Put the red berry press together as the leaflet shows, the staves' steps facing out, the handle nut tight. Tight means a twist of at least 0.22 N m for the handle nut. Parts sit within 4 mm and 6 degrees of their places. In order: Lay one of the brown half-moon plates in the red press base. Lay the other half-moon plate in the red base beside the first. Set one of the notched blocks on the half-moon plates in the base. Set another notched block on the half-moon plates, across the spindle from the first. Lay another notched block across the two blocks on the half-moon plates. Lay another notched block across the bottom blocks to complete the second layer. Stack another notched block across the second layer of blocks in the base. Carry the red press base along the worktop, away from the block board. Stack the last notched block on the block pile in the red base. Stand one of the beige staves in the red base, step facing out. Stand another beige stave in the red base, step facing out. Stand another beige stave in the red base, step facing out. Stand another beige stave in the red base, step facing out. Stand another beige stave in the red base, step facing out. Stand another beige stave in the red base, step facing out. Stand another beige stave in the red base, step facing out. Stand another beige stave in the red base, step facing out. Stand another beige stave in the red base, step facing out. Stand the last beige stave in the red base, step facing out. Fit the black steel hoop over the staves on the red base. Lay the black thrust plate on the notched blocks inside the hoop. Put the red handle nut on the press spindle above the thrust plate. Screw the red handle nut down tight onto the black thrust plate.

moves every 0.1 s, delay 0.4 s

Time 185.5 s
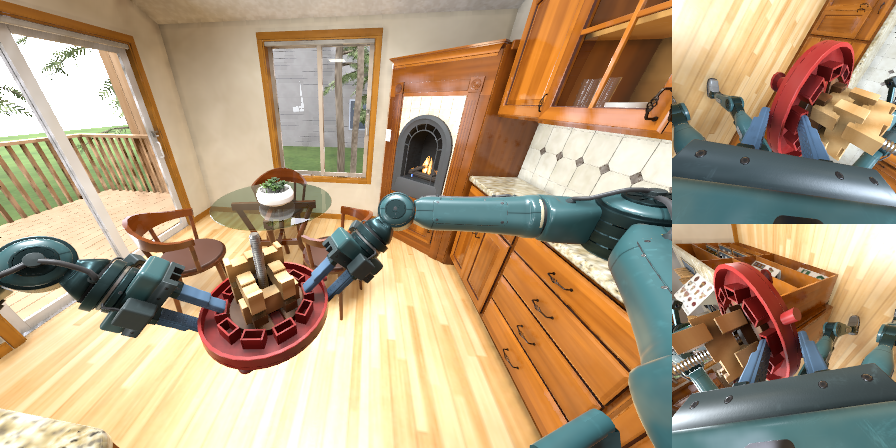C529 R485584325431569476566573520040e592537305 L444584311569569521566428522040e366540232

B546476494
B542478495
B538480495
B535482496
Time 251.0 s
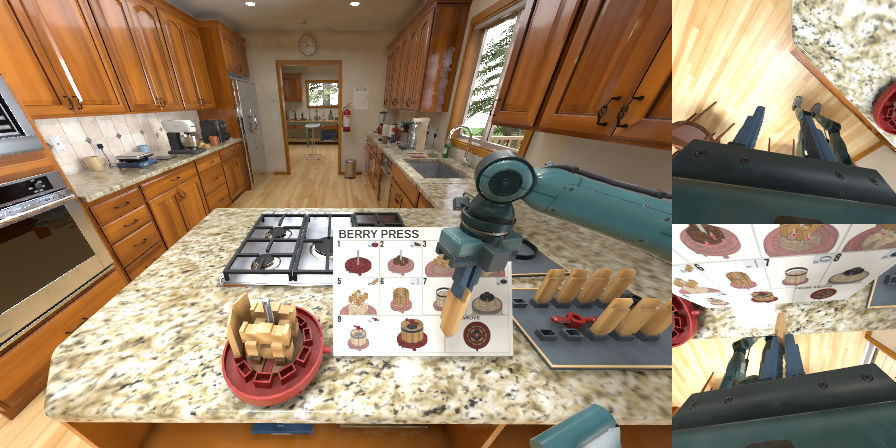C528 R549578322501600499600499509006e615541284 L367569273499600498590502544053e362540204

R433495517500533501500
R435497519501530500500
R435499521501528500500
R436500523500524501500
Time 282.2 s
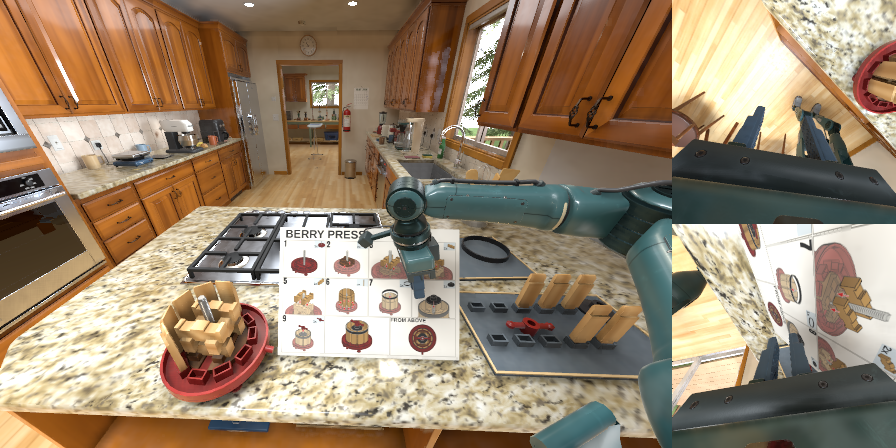C528 R539591334526597499503500600016e595534307 L367569273499600498590502544053e362540204

R555493512500500500503
R558496515
R558499516500499500504
R558502516
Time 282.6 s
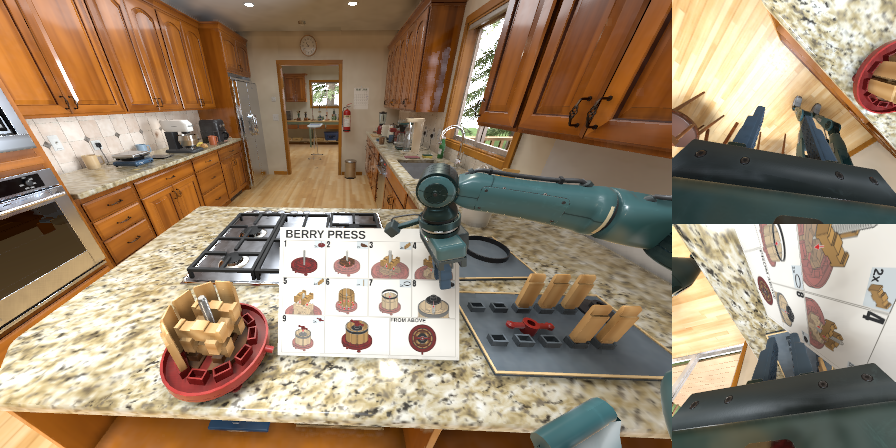C528 R554585336526597499504500600019e604535299 L367569273499600498590502544053e362540204

R557504517501500500503
R556505518
R557507518
R557510518
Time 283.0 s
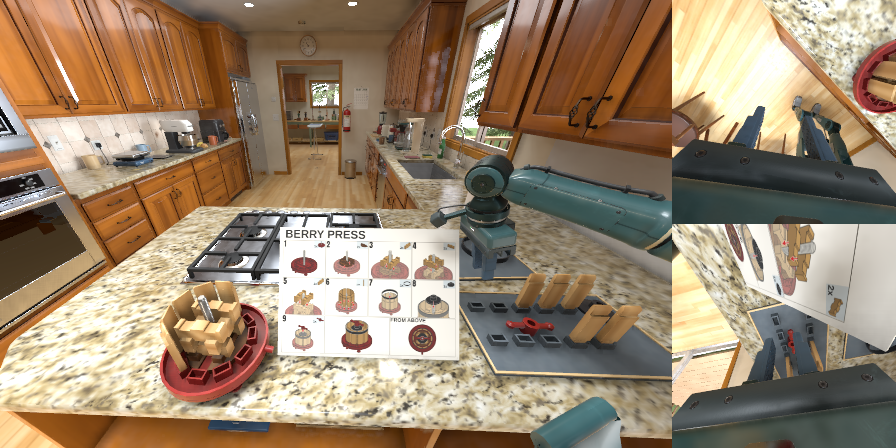C528 R582584343525597499503501600026e615541285 L367569273499600498590502544053e362540204

R555512518
R550513518
R543514516
R530514511
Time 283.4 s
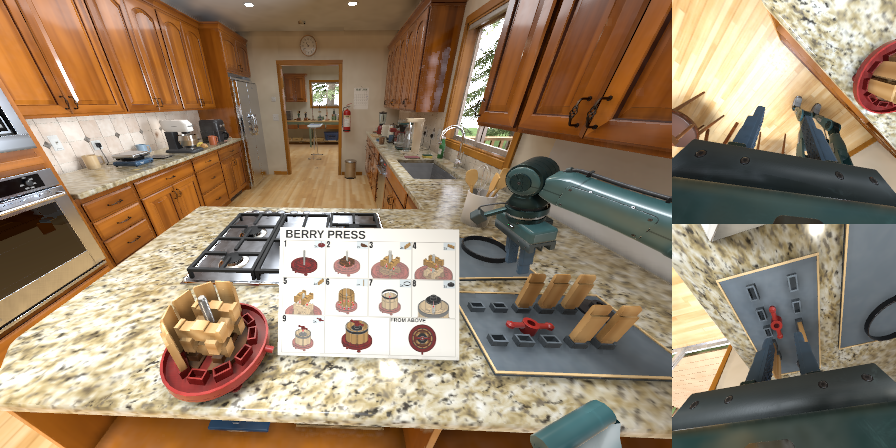C528 R604586349525597499503500600029e618543281 L367569273499600498590502544053e362540204

R518513507
R507508504
hold
hold
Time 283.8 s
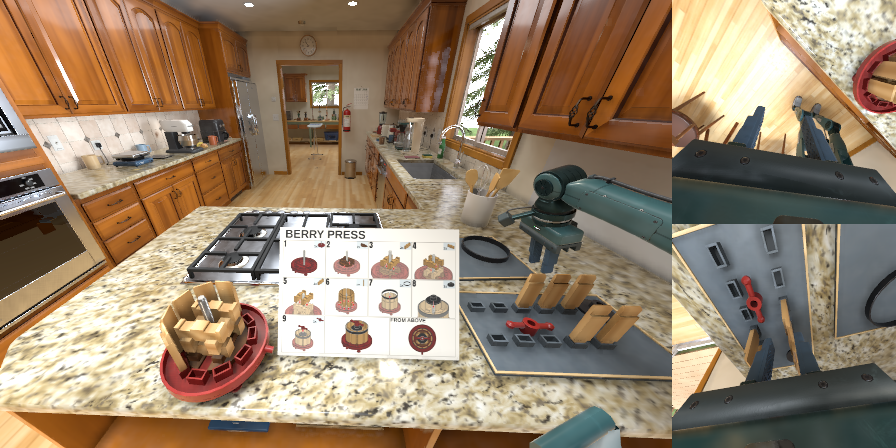C528 R625592355525597498504501600029e617544281 L367569273499600498590502544053e362540204

hold
hold
hold
hold
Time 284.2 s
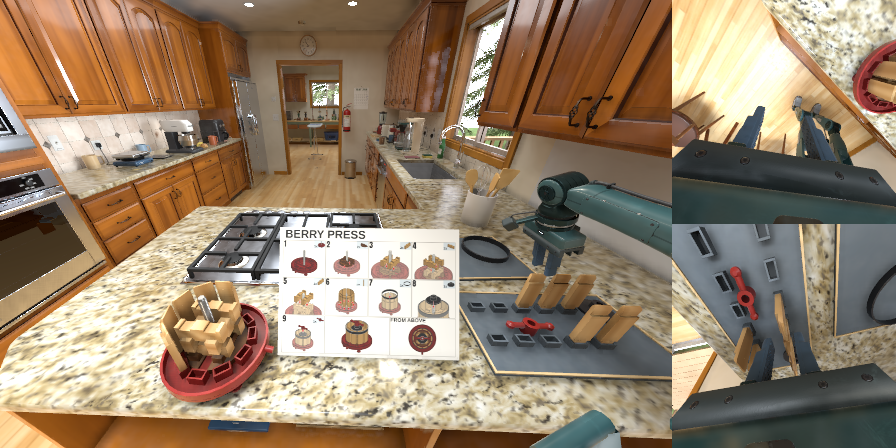C528 R627594356526597499503500600029e617544281 L367569273499600498590502544053e362540204

R499499501
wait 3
R500507500500500499500
R500513500500501499500
R500516500500501499500
R500516500
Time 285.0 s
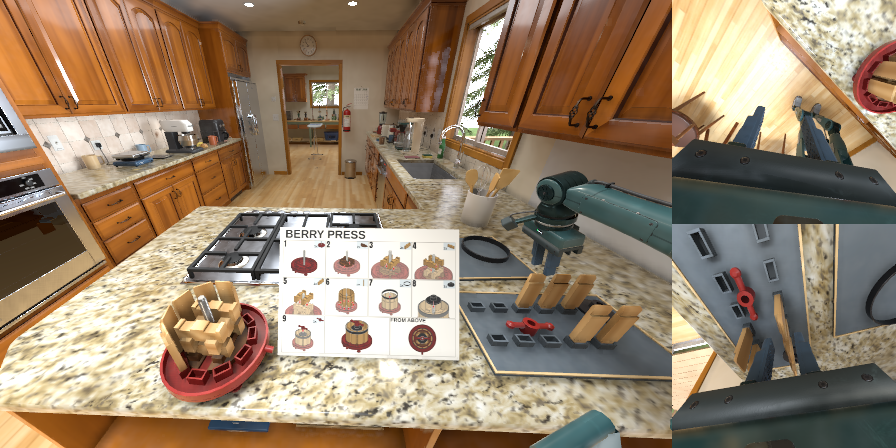C528 R627594357526597499503500600029e617544282 L367569273499600498590502544053e362540204

R500514500
R500512500500501500471
hold
R500502500
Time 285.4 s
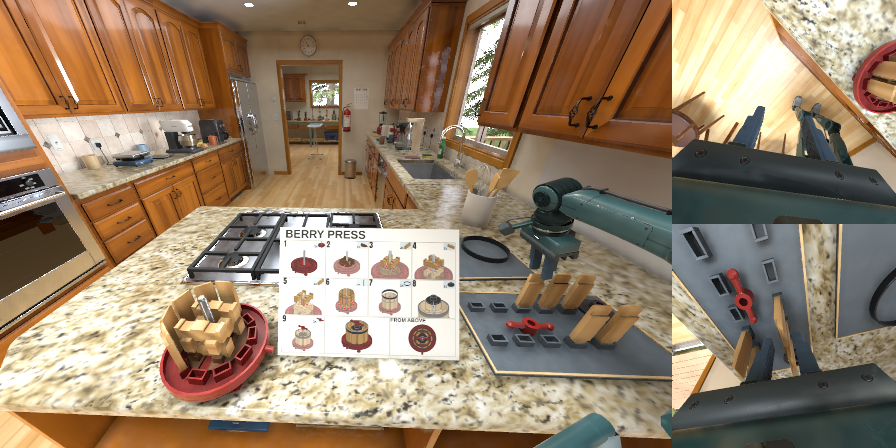C528 R627598356527596499504500600029e617545282 L367569273499600498590502544053e362540204

hold
hold
hold
R500499500
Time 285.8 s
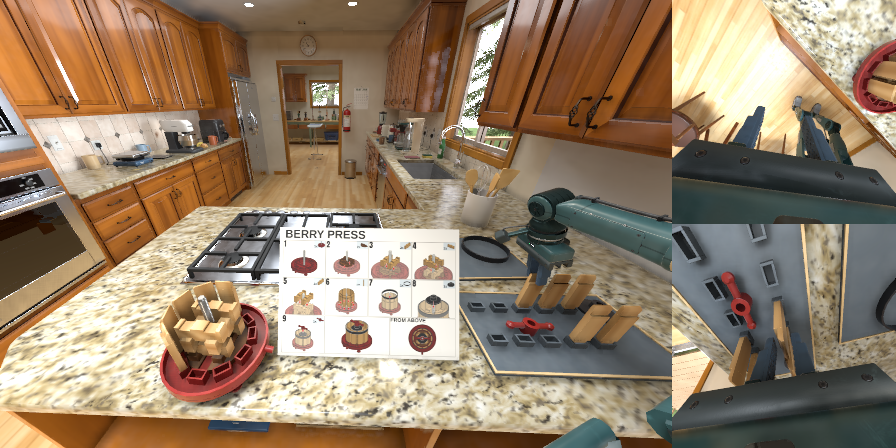C528 R627603357527596499505500600018e617545282 L367569273499600498590502544053e362540204

R500491500
R500482500
R499478499
R498478497
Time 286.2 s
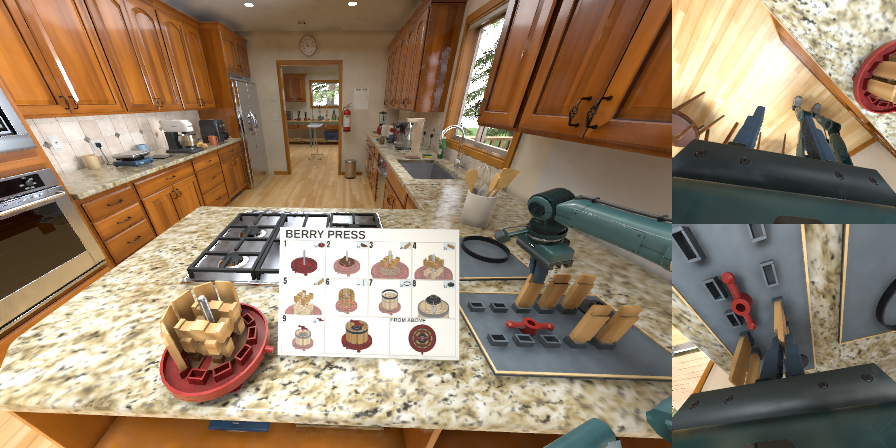C528 R627603356527596499505500600006e617545282 L367569273499600498590502544053e362540204

R492479490
R483478483
R469476478499499500500
R456472478
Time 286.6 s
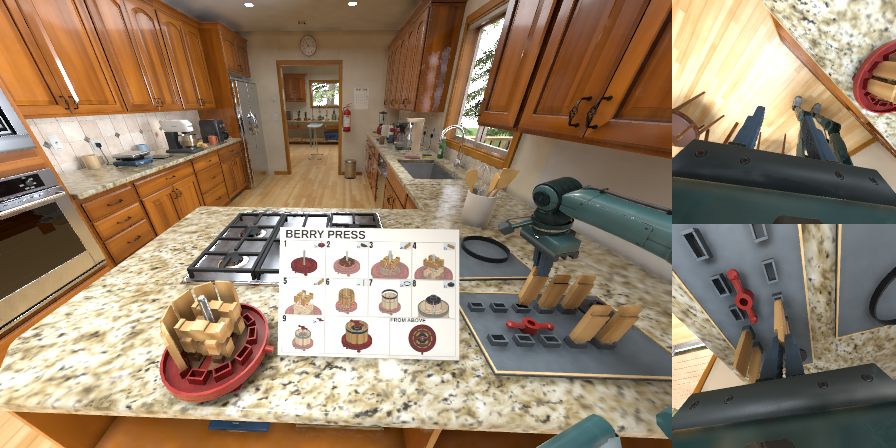C528 R626596356527596499505500600006e617545282 L367569273499600498590502544053e362540204

R448472480499500500500
R444474482499500500500
R441476484499496500500
R441478487499491500500e490489517
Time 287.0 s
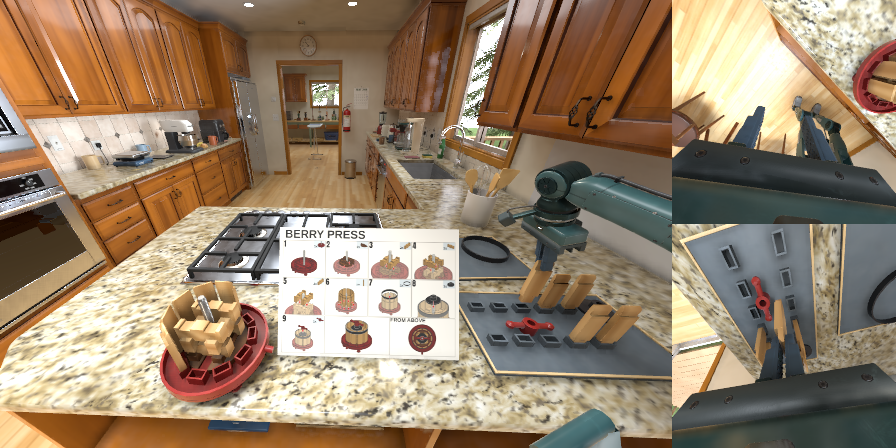C528 R617586349527596499504500600006e619545277 L367569273499600498590502544053e362540204

R439480489499481501500e489486518
R438482491500472501500e487485520
R436485493500465501500e485487522
R435487494500460500500e481483524
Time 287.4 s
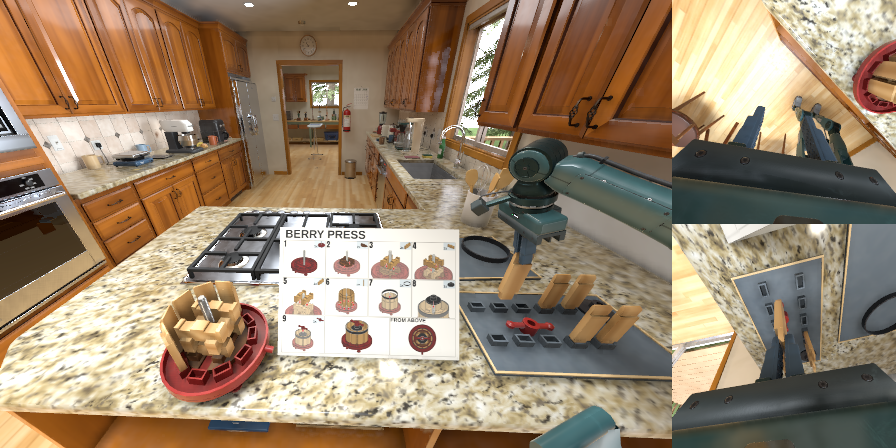C528 R593575342528596500500500600006e618543280 L367569273499600498590502544053e362540204

R435490495499456500500
R434491496499454501500
R433493497499452501500
R432495498500451501500
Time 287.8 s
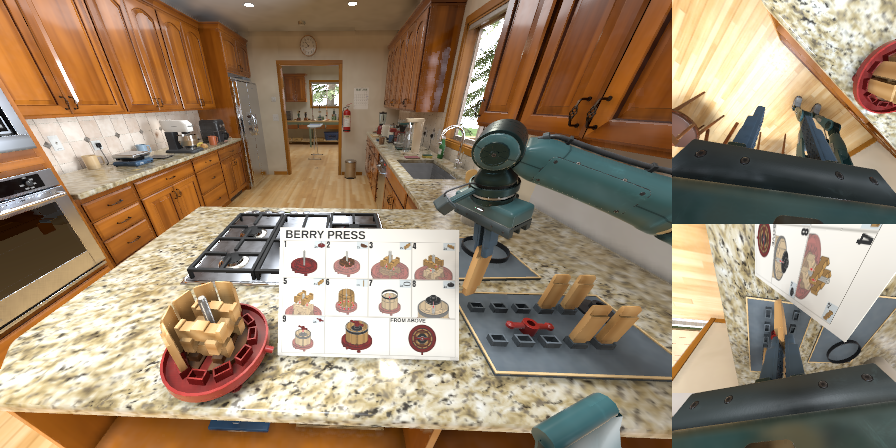C528 R567568339525596512459500591006e613537288 L367569273499600498590502544053e362540204

R432497498500451501500
R431499499499451501500e466490524
R431500500499453501500e463490523
R431500500500454501500
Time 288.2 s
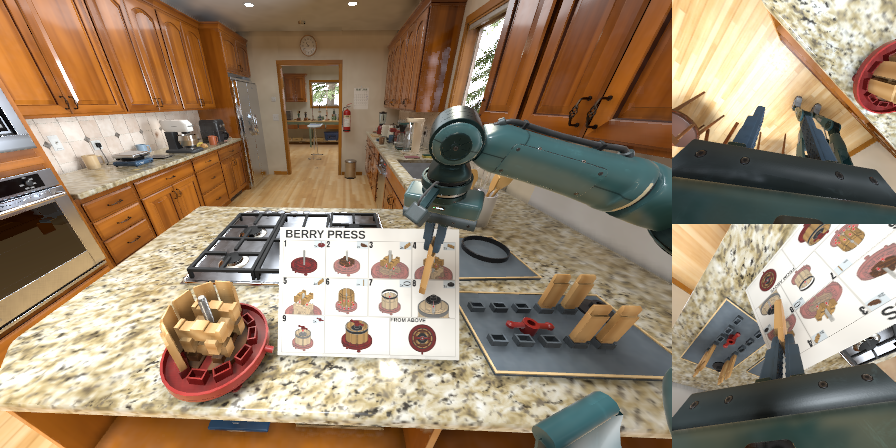C528 R539564337512596524411500545006e603531299 L367569273499600498590502544053e362540204

R431501500500457500500
R431501502500460500500
R432500504500466501500e446499518
R434499506500474501500e445497513
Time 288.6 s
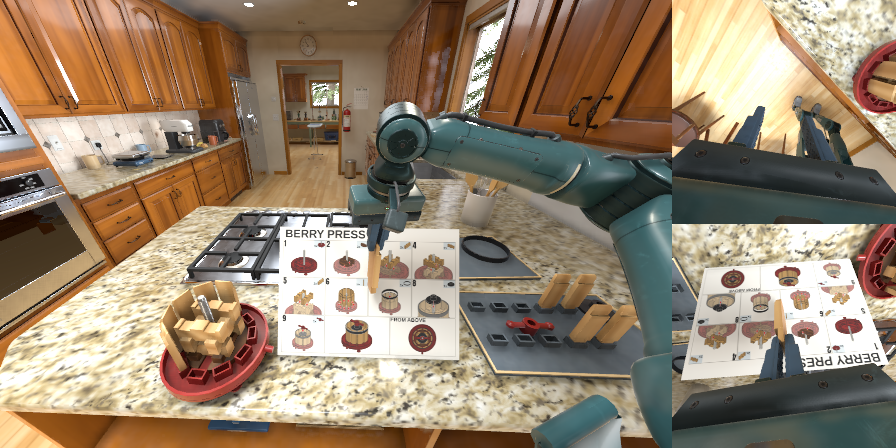C528 R510564336494597525403500478006e588526309 L367569273499600498590502544053e362540204

R435496509500485501500e441494508
R435494512500494501500e437494503
R436493512e435494498
R441496510e439496493
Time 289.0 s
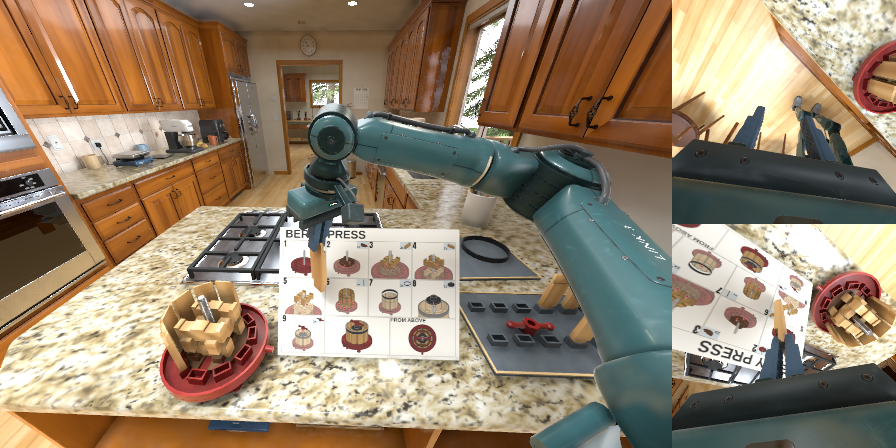C528 R482564337483597518428500431006e568526318 L367569273499600498590502544053e362540204

R452502507
R465510504
R478523503
R487536502
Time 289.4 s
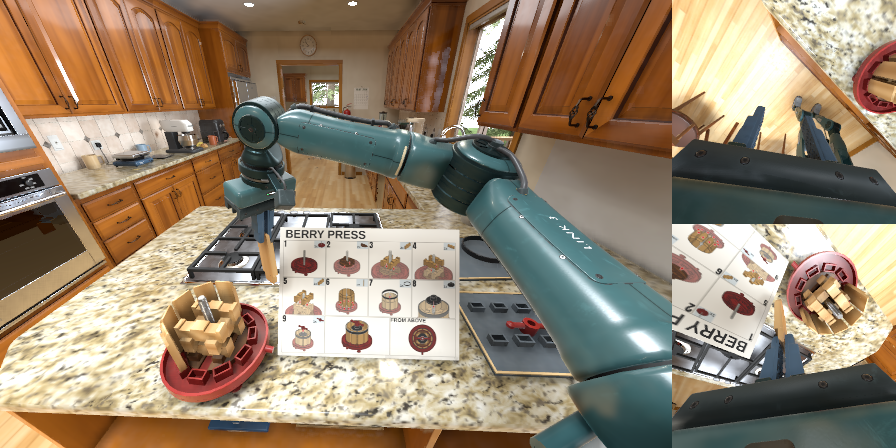C528 R455562341481597515435499424006e542524320 L367569273499600498590502544053e362540204

R493546499
R495552496e500522505
R496544495
R496530495
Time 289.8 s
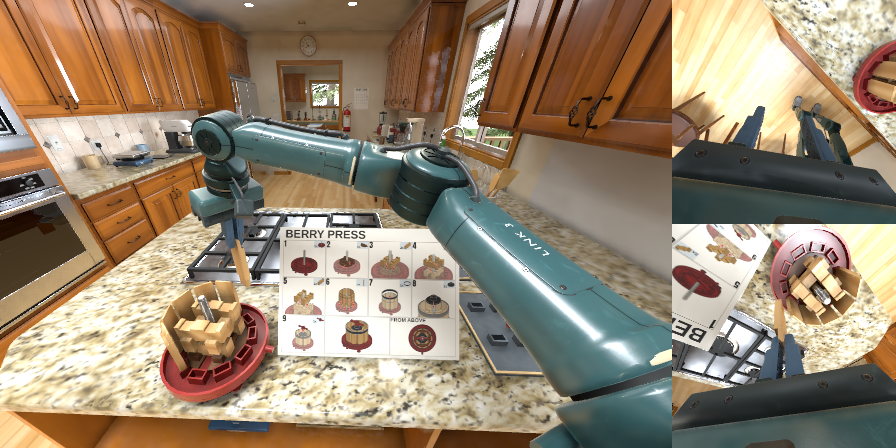C528 R442569343481597515435499424006e526526318 L367569273499600498590502544053e362540204

R497515497
R499505499
hold
hold
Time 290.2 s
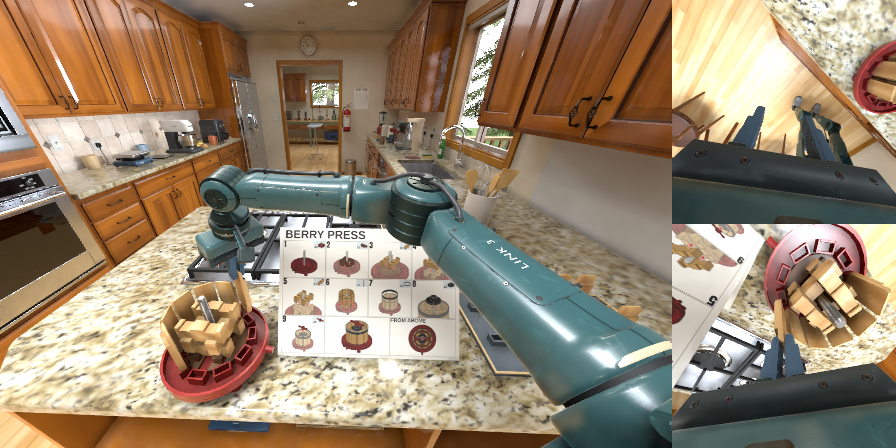C528 R440588341480597515435499424006e525535319 L367569273499600498590502544053e362540204

R501504497501501499500
R501508495502501499500
R501510496
R501510499
R500510500
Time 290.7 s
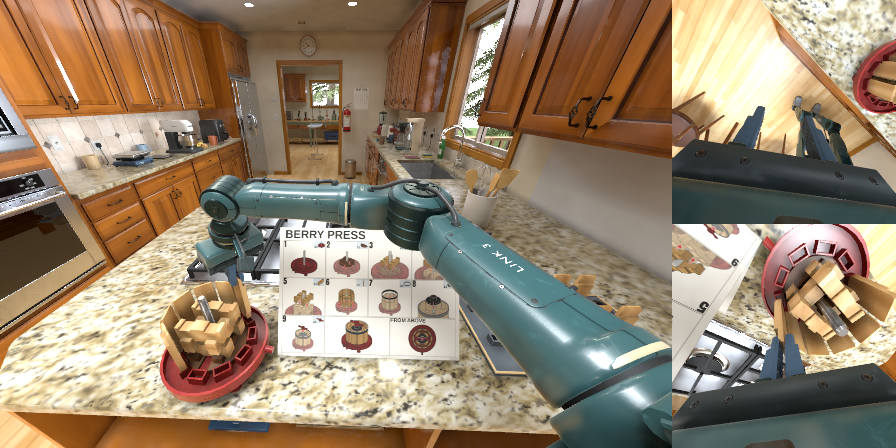C528 R439590341480597515435499424006e525537320 L367569273499600498590502544053e362540204

R500511500
R500510500
R500510500
hold
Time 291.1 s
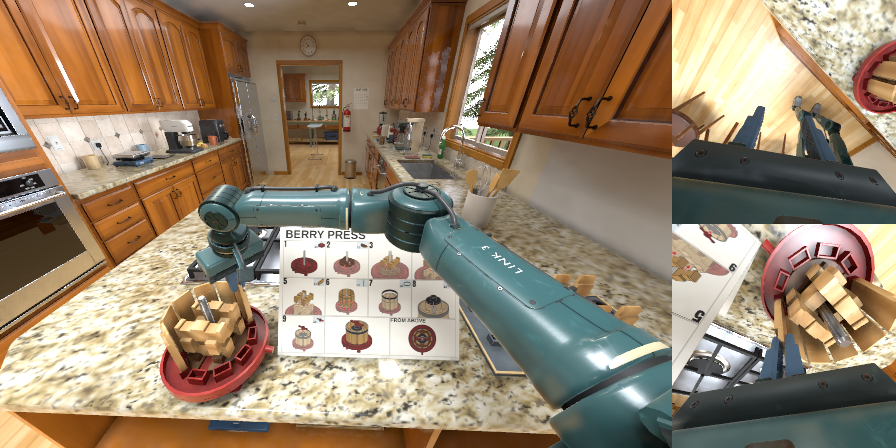C528 R440595339481597517434500425006e525539320 L367569273499600498590502544053e362540204

hold
R500504500
hold
R500504500500500500510
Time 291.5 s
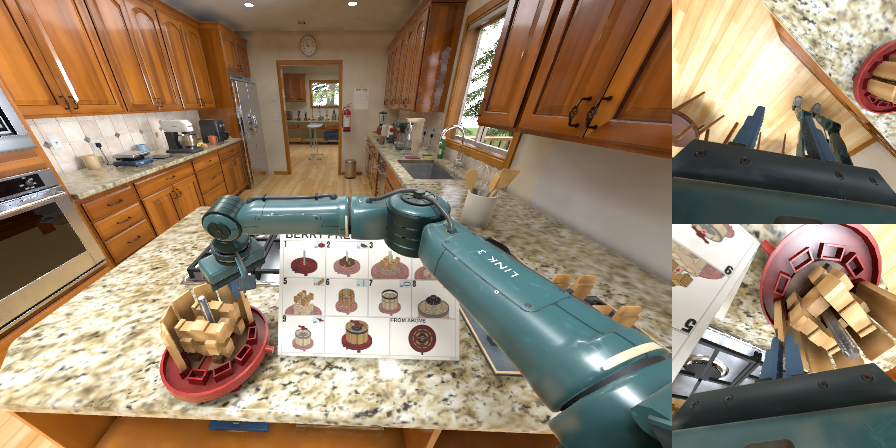C528 R440598339481597517434500425006e525541320 L367569273499600498590502544053e362540204

hold
hold
hold
R500500500
R500492500
